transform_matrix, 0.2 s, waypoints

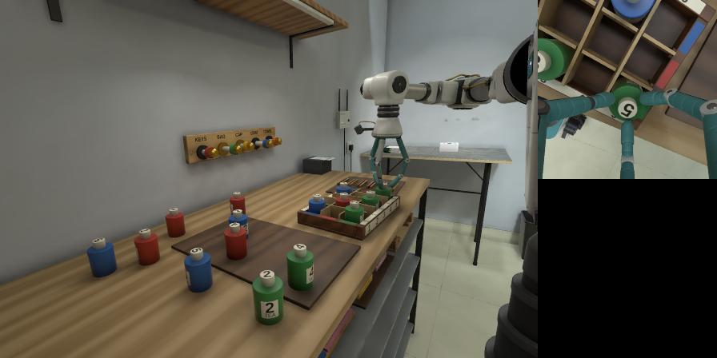R 371 -231 80, 1 -1 -100, 0 -100 1, 33, tips 0 -23 200, 20 12 200, -20 11 200. Base. Camera 104 604 303, 65 -72 -23, -75 -66 -5
matrix: 1.000 -0.004 0.010 0.371 -0.003 -1.000 -0.013 -0.231 0.010 0.013 -1.000 0.080; gripper: 0.033; thumb: 0.000 -0.023 0.200; index: 0.020 0.012 0.200; middle: -0.020 0.011 0.200
base: 0.000 0.000 0.000

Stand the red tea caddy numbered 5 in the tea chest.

matrix: 1.000 -0.003 0.010 0.381 -0.003 -1.000 -0.014 -0.221 0.011 0.014 -1.000 0.107; index: 0.020 0.011 0.199; middle: -0.019 0.012 0.200
